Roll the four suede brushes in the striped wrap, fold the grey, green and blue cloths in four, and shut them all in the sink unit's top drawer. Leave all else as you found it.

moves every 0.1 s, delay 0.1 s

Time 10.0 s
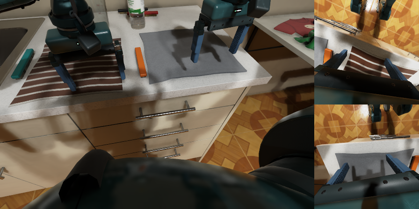C551 R541560342501600499406500465110e604497302 L465567324500600500407501464110e405523281 E480551

hold
E505490
E516465
E529436
E536419
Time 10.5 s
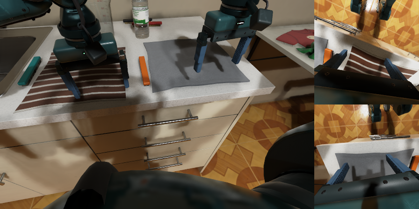C544 R547562338501600499404500471110e608499295 L471569324500600500405501470110e408525285 E483544

E534424
E523449
hold
hold
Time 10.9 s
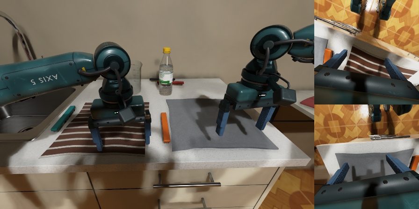C528 R559567331501600499402500482110e614504281 L482574326501600500402501481110e415530295 E490528

hold
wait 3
E498500
E482501
E453502
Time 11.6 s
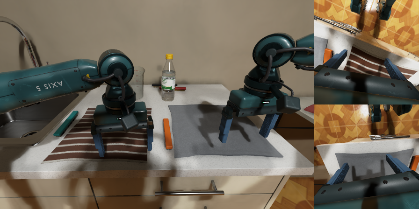C528 R558567331501600499402500480110e614504283 L480574325501600500402501480110e414530293 E489528

E419504
E391505
E378505
E383505
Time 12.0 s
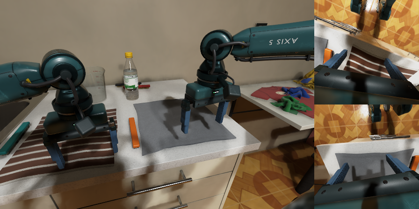C529 R512567345501600500418500442110e583504323 L444573308500600500419501442110e396530252 E465529

E404504
E438503
hold
hold
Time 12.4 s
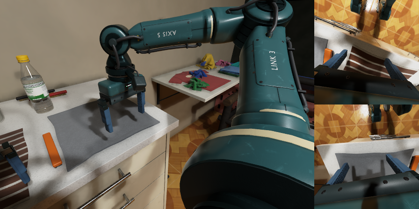C530 R474567342501600500442500419110e549504344 L422573284500600500442501418110e395529215 E446530

hold
hold
hold
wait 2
E509500
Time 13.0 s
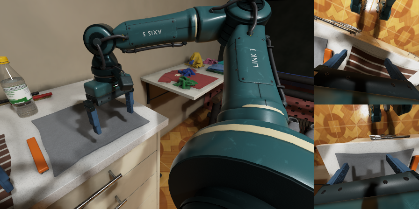C530 R473567341501600500443500418110e547504345 L421573283500600500443501418110e395529214 E445530

E529499
E556499
E585498
E612498
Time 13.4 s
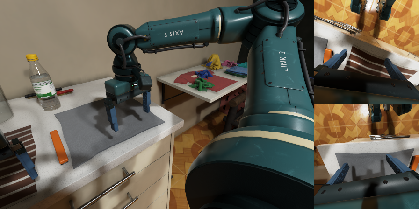C530 R496567345501600500427500431110e569504333 L433573299500600500428501431110e394530236 E457530

E634498
E651497
E661497
E666497
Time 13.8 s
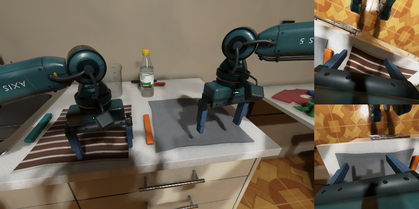C529 R573567322500600499400500497110e620504264 L496573328501600500400501496110e425530307 E498529

E662497
E651497
E634497
E613498
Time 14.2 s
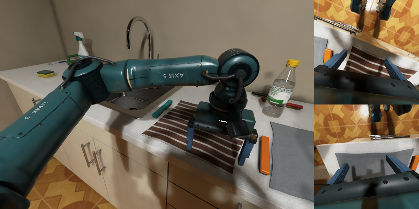C528 R612567267500600499415500553110e619504193 L551574316500600500415501552110e480530338 E532528

E585498
E554499
hold
hold
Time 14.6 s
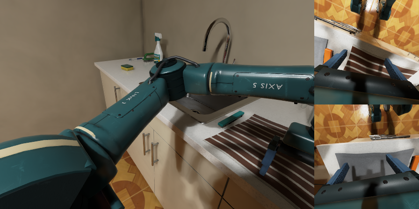C528 R618567233500600499435500576110e602504160 L574574297500600500434501575110e514530340 E550528

hold
hold
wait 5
R500501500e501497500 L500501500e500498501
Re502494500 Le500496501
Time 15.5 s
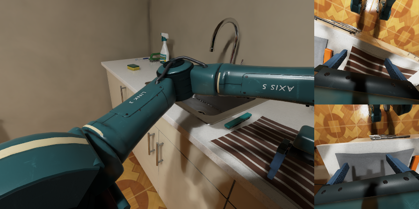C528 R618568232500600499435500576110e602504160 L575574297500600500435501576110e514530340 E550528

Re502493500 Le500496501
Re503493501 Le500495501
Re503491501 Le500494501
Re503489501 Le500493502
